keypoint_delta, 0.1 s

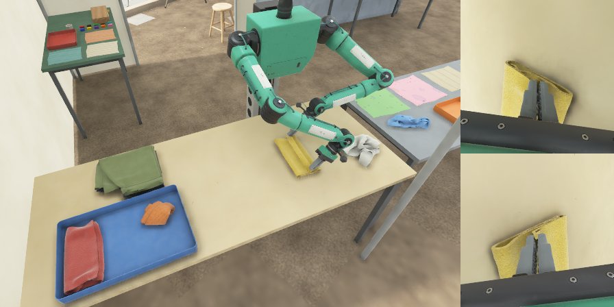R 389 1055 924, -63 74 -23, -70 -67 -26, 4. L 318 1054 1176, -63 74 -23, 69 67 26, 3. Base. Camera 1870, -1 72 70, 100 2 0

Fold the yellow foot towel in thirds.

R499500500497497499503503501 L500500500503503501497497499
